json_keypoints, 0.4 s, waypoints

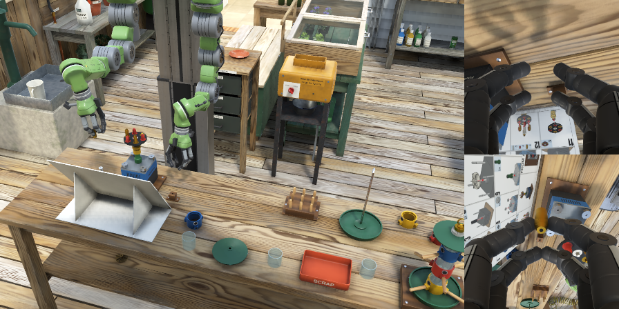R 620 -69 327, -6 19 -98, -97 -23 2, 10, tips 18 -13 146, 18 13 147, -18 6 144, -18 -6 144. L 455 182 101, 22 -6 -97, 26 97 0, 24, tips 18 20 147, 18 -20 146, -18 -20 146, -18 20 147. Base. Camera 1894 823 1270, -78 -22 -58, -28 96 1
{"right": {"points": [627.2, -91.5, 444.9, 634.6, -65.8, 326.9, 605.6, -72.5, 327.4], "thumb": [18.4, -12.8, 146.2], "index": [18.4, 13.1, 146.5], "middle": [-18.4, 5.9, 143.5], "ring": [-18.4, -6.5, 143.6]}, "left": {"points": [429.5, 189.3, 217.9, 461.0, 203.3, 100.9, 449.5, 160.9, 101.0], "thumb": [18.4, 19.9, 146.5], "index": [18.4, -20.0, 146.3], "middle": [-18.4, -19.7, 146.4], "ring": [-18.4, 19.8, 146.6]}, "base": [0.0, 0.0, 0.000]}

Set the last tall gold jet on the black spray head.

{"right": {"points": [584.6, -3.4, 448.8, 592.6, 20.6, 331.1, 572.7, 19.1, 331.1], "thumb": [18.4, -4.0, 143.1], "index": [18.4, -0.3, 141.3], "middle": [-18.4, 0.1, 141.5], "ring": [-18.4, -1.9, 141.3]}, "left": {"points": [428.0, 190.3, 217.9, 459.6, 204.3, 100.9, 448.1, 162.0, 101.0], "thumb": [18.4, 20.0, 146.5], "index": [18.4, -20.1, 146.2], "middle": [-18.4, -18.6, 145.7], "ring": [-18.4, 19.4, 146.7]}, "base": [0.4, 0.5, 0.000]}
